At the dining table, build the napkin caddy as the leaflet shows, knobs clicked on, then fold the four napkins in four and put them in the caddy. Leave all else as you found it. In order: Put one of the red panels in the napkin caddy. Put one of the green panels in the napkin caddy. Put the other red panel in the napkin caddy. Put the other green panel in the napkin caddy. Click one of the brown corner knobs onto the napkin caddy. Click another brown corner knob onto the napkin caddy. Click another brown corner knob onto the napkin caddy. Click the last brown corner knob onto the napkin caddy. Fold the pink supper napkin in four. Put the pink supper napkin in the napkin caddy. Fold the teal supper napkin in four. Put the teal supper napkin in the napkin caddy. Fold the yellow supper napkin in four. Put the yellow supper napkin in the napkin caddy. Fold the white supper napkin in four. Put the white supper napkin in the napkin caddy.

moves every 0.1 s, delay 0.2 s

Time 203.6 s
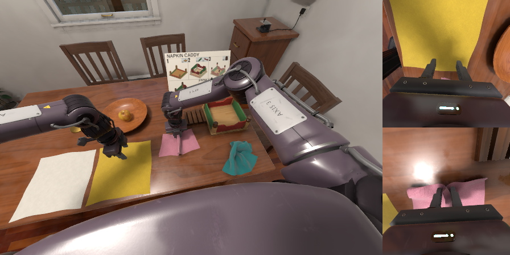C556 R482666346500600500598500519022e538552321 L425642310500600500481500598050e381539260 E488556

R502502499500500500497
hold
R502503499500500500495
R502503499500500500495
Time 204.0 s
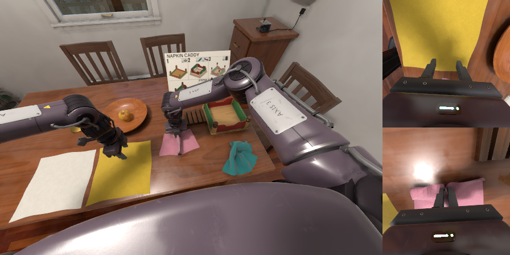C556 R482666346500600500598500519010e538552321 L425642310500600500481500598050e381539260 E488556

hold
R502502499
hold
R502503499
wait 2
R502502499
hold
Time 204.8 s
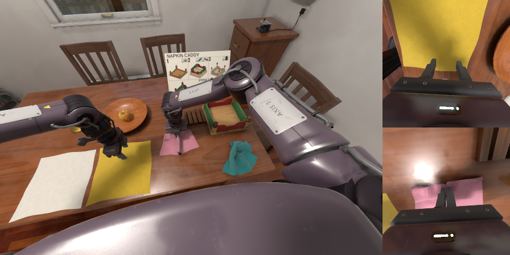C556 R482666346500600500598500519003e538552321 L425641310500600500481500598050e381539261 E488556

hold
R502503499
hold
hold
R502502499
hold
hold
R502503499
hold
hold
R502502499
hold
R502503499
hold
hold
R502502499
hold
hold
R502503499
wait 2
R502502499
hold
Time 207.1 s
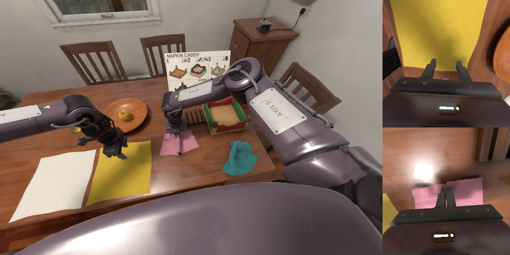C556 R482666346500600500598500519003e538552321 L425642310500600500481500598050e381539261 E488556

R502503499
hold
hold
R502502499
hold
hold
R502503499
hold
hold
R502502499
hold
hold
R502503499
hold
hold
R502502499
hold
hold
R502503499
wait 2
R502502499
hold
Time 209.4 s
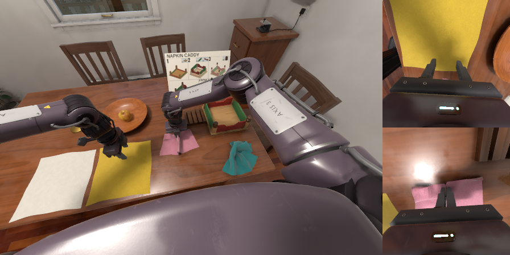C556 R482666346500600500598500519003e538552321 L425642310500600500481500598050e381539260 E488556

hold
R502497499
R502496499500500500533
R501497499
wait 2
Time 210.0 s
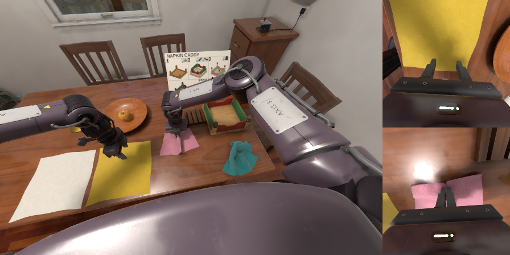C556 R482665346500600500598500519007e539552321 L425642310500600500481500598050e381539260 E488556

hold
hold
R502499499
R502499495
R503499491
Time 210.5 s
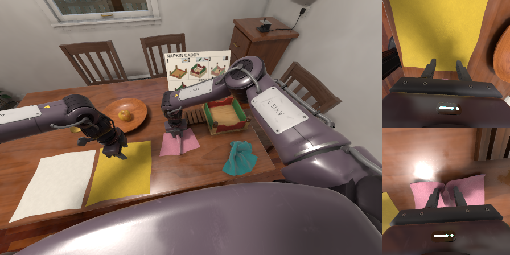C556 R482665346500600500598500519036e539551321 L425641310500600500481500598050e381539260 E488556

R503499487
R504499484
R504500483
R504500484
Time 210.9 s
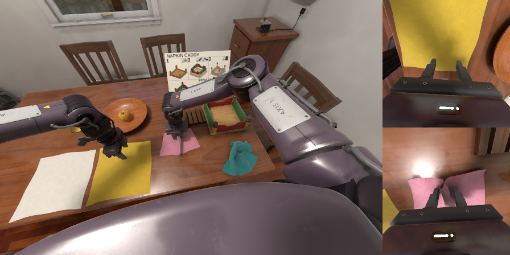C556 R483665342500600500598500519036e541551321 L425641310500600500481500598050e381539260 E488556

R504499486
R503499490
R502499494
hold
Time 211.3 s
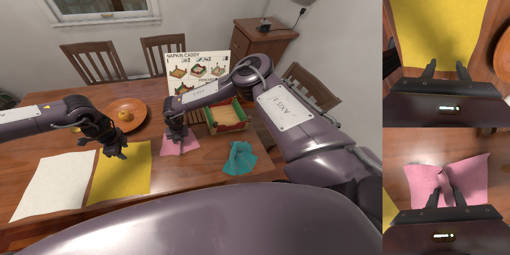C556 R485665335500600500598500519036e543550322 L425641310500600500481500598050e381539260 E488556

hold
R501500499500500500464
hold
hold
hold
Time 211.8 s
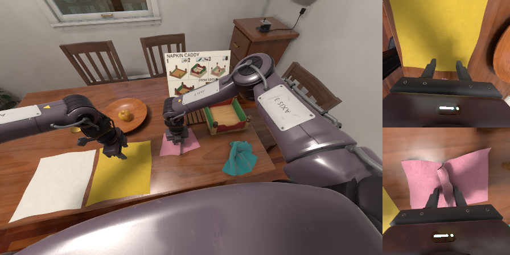C556 R485665334500600500598500519036e544550322 L425642310500600500481500598050e381539260 E488556

hold
hold
hold
hold
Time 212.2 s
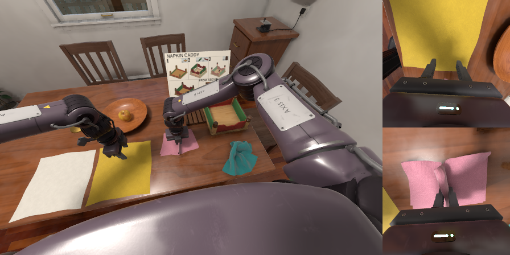C556 R485665334500600500598500519003e544550322 L425642310500600500481500598050e381539260 E488556

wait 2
R501497500
R501493500
R501488499
R501484499
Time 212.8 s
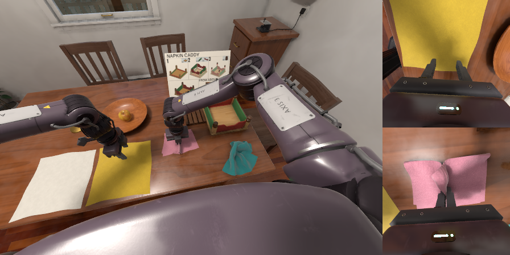C556 R485664335500600500598500519003e544550322 L425642310500600500481500598050e381539260 E488556

R501481499
R502480499
R502480499
R501480499
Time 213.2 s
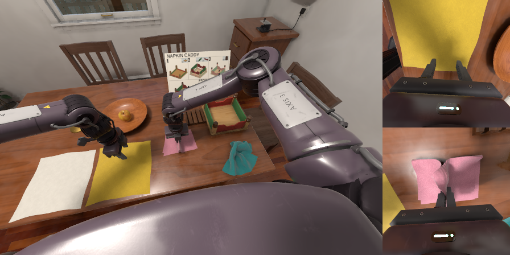C556 R485657334500600500598500519003e546545322 L425642310500600500481500598050e381539260 E488556

R501480499
R501480500e499486498
R501480499e500486498
R501479499
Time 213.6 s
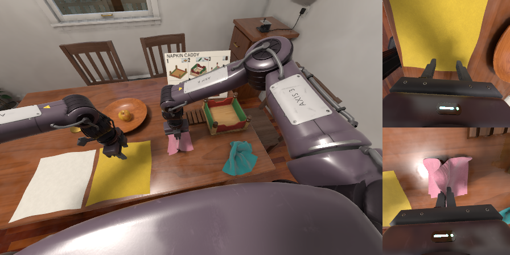C556 R485648334500600500598500519003e548539322 L425642310500600500481500598050e381539260 E488556

R501479499
R501480499
R501481499
R501483500
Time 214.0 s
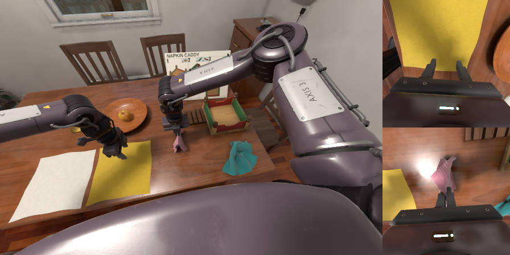C556 R485639334500600500598500519003e550534321 L425641310500600500481500598050e381539260 E488556

R501487499
R501491499
hold
hold
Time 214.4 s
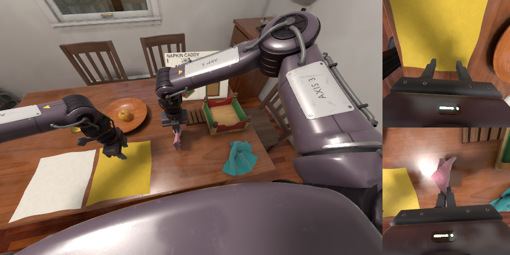C556 R485633334500600500598500519003e551531320 L425641310500600500481500598050e381539260 E488556

hold
hold
hold
hold
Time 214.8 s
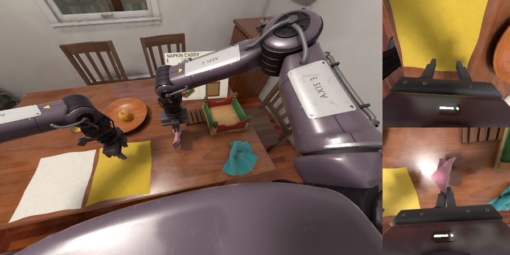C556 R485632335500600500598500519003e551531320 L425641310500600500481500598050e381539260 E488556

hold
hold
hold
hold
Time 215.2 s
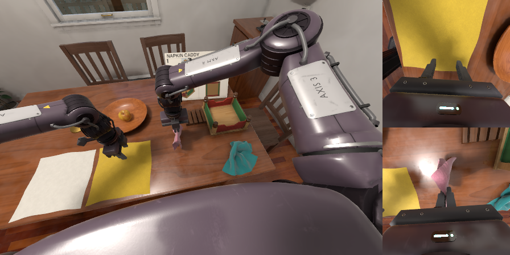C556 R485632335500600500598500519003e551531320 L425641310500600500481500598050e381539260 E488556

hold
hold
hold
R503499503
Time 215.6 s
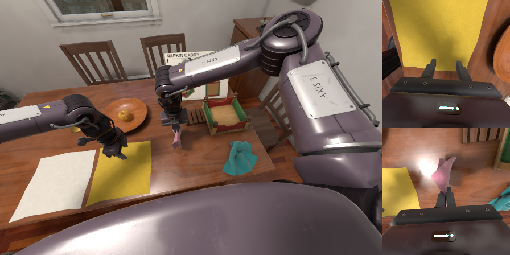C556 R485632334500600500598500519003e551531320 L425641310500600500481500598050e381539260 E488556

R505499509
R508499517
R511499523
R513500527
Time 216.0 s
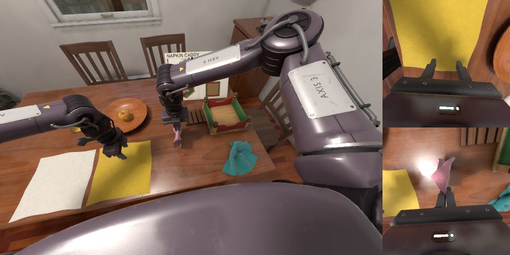C556 R486632339500600500598500519003e552531321 L425641310500600500481500598050e381539260 E488556

R514500529
R514499530500500500500
R514499529
R515500528
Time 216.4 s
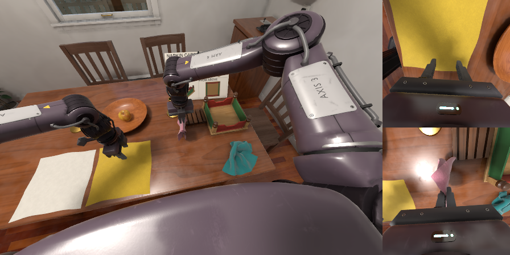C556 R492632352500600500598500519003e553531321 L425641310500600500481500598050e381539260 E488556

R518500527
R522499524
R525499521
R528500518
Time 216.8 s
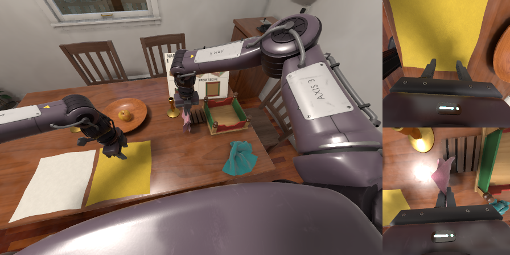C556 R499633364500600500598500519003e554533321 L425641310500600500481500598050e381539260 E488556

R529501515e510507502
R528501513
R526501511
R521501507500500501500
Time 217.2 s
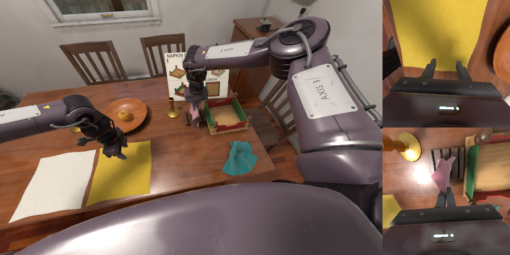C556 R511633371500600500598500519003e560534321 L424641310500600500481500598050e381539260 E488556

R516500503500500502500
R515500502499500502500e513509500
R515500502499500503500
R516501501
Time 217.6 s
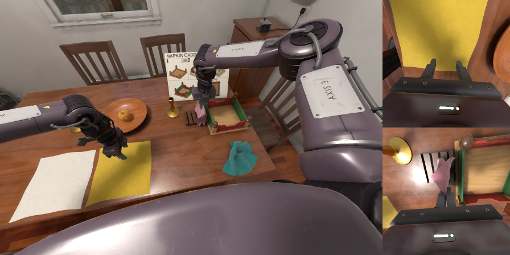C556 R519634374497600499598503519003e566535321 L424641310500600500481500598050e381539260 E488556

R515501501500500502500
R515501502500500503500
R515501502499500503500
R515502501499500503500
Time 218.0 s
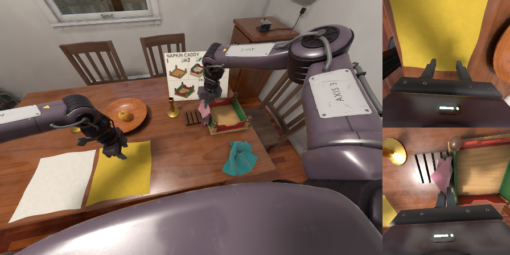C556 R525634375494600499598507519003e572536320 L424641310500600500481500598050e381539260 E488556

R514503501
R514503501500500503500
R513504502499500504500
R513506501499500505500
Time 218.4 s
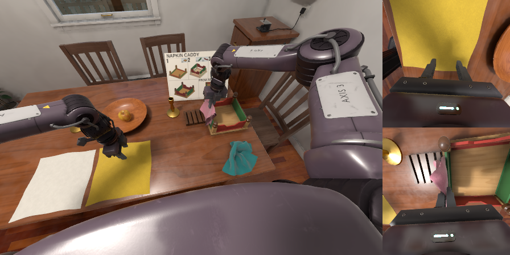C556 R532636377490599498598511519003e577537319 L424641310500600500481500598050e381539260 E488556

R513506501499500505500
R512506501499500505500
R511507501499500505500
R511508501500500505500
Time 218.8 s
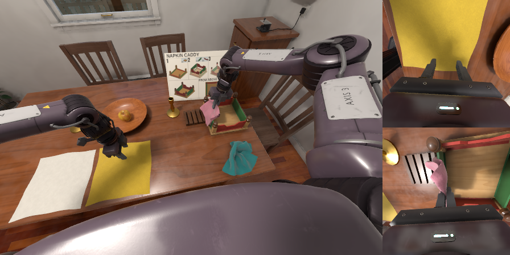C556 R537639378482598496596518519003e581540318 L424641310500600500481500598050e381539260 E488556

R512508501500500505500
R511508501499500505500
R511509501499500505500
R511509501499500505500
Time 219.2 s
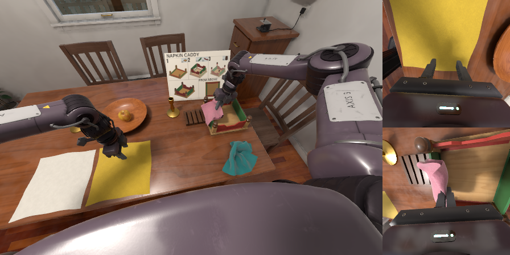C556 R542643379475597494595526519003e585543317 L424641310500600500481500598050e381539260 E488556

R510509500499500504500
R510509500500500504500
R510509501500501505500
R510509501499500505500
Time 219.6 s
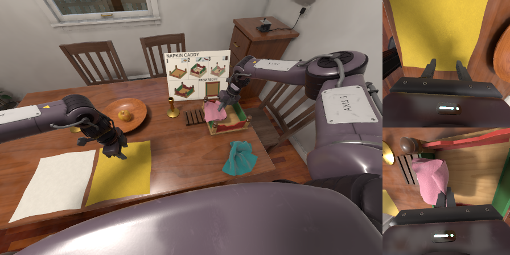C556 R546647379468595493593532519003e587547316 L424641310500600500481500598050e381539260 E488556

R510508501499500505500
R510509500499500504500
R510509500499500503500
R510508501500500503500
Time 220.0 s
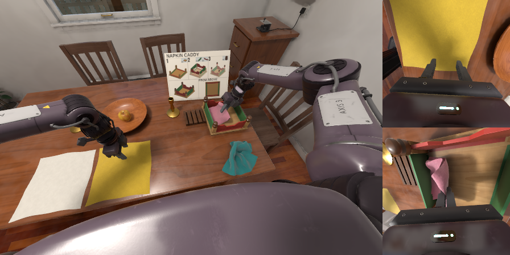C556 R551652380462592492590539517003e587551316 L424641310500600500481500598050e380539260 E488556

R511508501500500504500
R511508500500500504500
R511508501500500503500
R511507501499500502500
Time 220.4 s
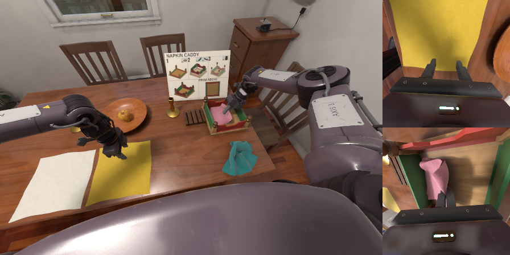C556 R556656381457590491588544518003e587555316 L424641310500600500481500598050e380539260 E488556

R510506500
R507504500500500501500
R505502499
hold
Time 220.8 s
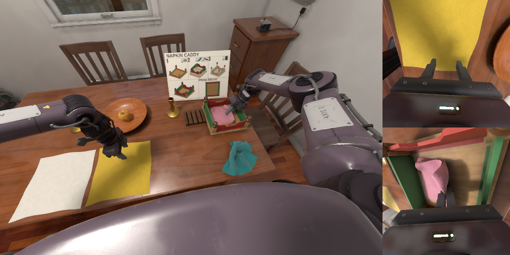C556 R560659382454588490587547517003e584559317 L424641310500600500481500598050e381539260 E488556

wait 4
R499499498
hold
hold
hold
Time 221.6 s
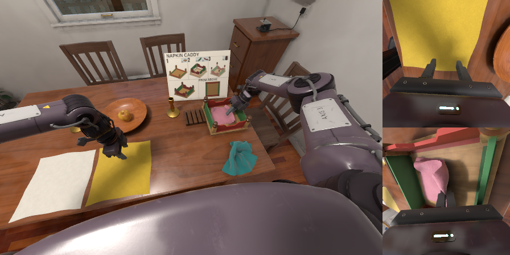C556 R560659382454588490587547517003e584560317 L424641310500600500481500598050e380539260 E488556

R499499498500500500523
hold
hold
hold
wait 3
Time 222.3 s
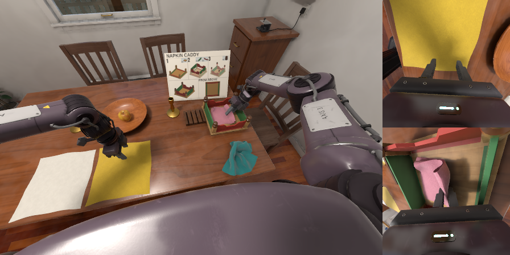C556 R560659382454588490587547517025e584560317 L424641310500600500481500598050e380539260 E488556

hold
R501498498
R502496498
R503493499
R504490499
R505488499
